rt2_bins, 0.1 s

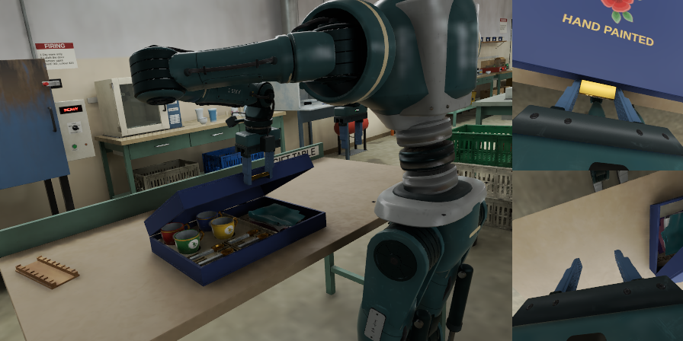R 324 -226 215, 1 -1 -100, 9 100 0, 60. L 331 186 205, 14 -1 -99, -5 -100 0, 60. Base. Camera -359 799 449, 73 -64 -24, -68 -73 -10

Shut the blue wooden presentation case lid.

0 128 128 128 128 128 128 115 125 128 122 128 128 128 130 128 128 128
